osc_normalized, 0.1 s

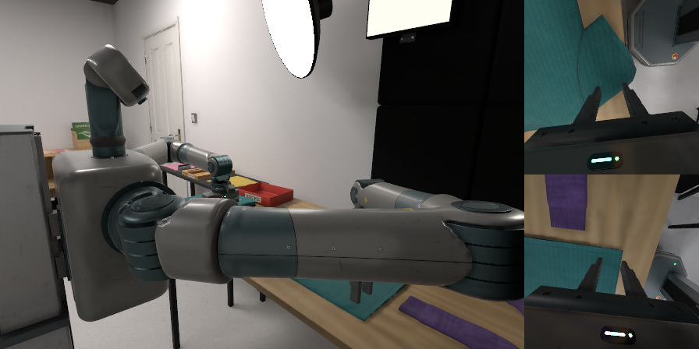R 542 -296 55, 0 0 -100, -100 -7 0, 44. L 434 224 53, 0 0 -100, -100 -7 0, 50. Base. Camera -56 -675 512, 58 78 -22, 80 -60 0

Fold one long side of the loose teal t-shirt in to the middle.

[0.003, 0.001, -0.044, 0.009, 0.002, 0.000, 0.32, 0.002, 0.001, -0.042, -0.004, 0.008, -0.002, 0.21, 0.000, 0.000, 0.000]
